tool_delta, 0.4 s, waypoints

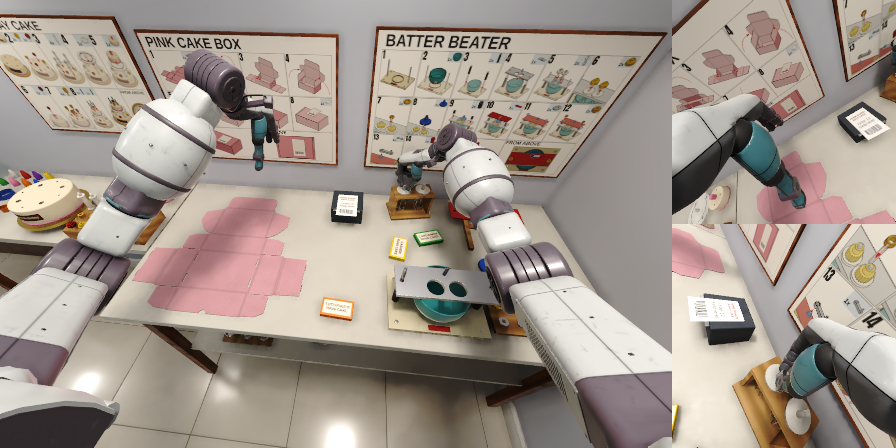R 262 611 774, 0 100 0, -62 0 78, 0, tips 21 46 153, 24 73 154, 9 54 85. L -199 400 665, 0 100 0, -12 0 -99, 119, tips 21 13 152, 30 -130 154, 6 -130 154. Base. Camera 748, 0 73 68, 100 0 0

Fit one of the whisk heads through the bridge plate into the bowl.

R500500485t501511497i501490497m500500494 L500500500 B500500500
